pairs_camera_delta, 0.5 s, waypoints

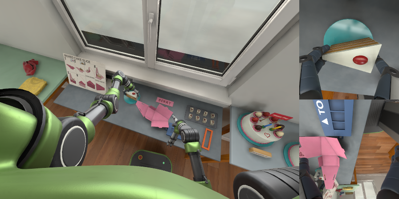R 149 218 834, -33 40 85, -21 85 -48, 126, tips 0 -102 127, 12 102 129, -12 102 129. L -166 -48 1067, 0 49 87, 98 19 -11, 102, tips 0 66 145, 12 -54 146, -12 -53 146. Base. Camera 960, 0 -49 -87

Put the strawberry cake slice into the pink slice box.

R: position x=+0 y=+0 z=+0 thumb thumb_x=+0 thumb_y=+0 thumb_z=+0 index index_x=+0 index_y=+0 index_z=+0 middle middle_x=+0 middle_y=+0 middle_z=+0 | L: position x=+0 y=-2 z=-3 rotation rx=+0.0 ry=+0.0 rz=+0.0 grip=-18 thumb thumb_x=+0 thumb_y=-13 thumb_z=+2 index index_x=+0 index_y=+8 index_z=+1 middle middle_x=+0 middle_y=+7 middle_z=+1 | base forward=+0 left=+0 turn_left=+0.0
